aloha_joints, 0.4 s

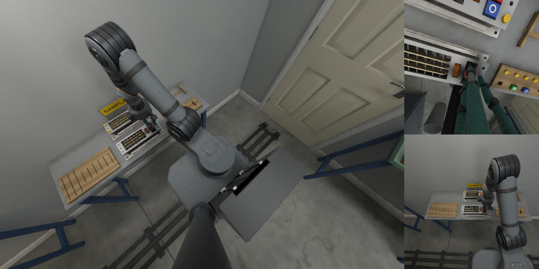R joints -9 -8 36 127 -5 19 -50, 498 109 65, 0 0 -100, 88 -47 0, 31. Torso joints 863. Base. Camera -14 130 799, 32 -27 -91, -64 -77 0
[-0.154, -0.138, 0.635, 2.225, -0.081, 0.330, -0.873, 0.24, 0.863, 0.000, 0.000, 0.000]

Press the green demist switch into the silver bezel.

[-0.129, -0.126, 0.571, 2.247, -0.094, 0.379, -0.879, 0.30, 0.863, 0.000, 0.000, 0.000]
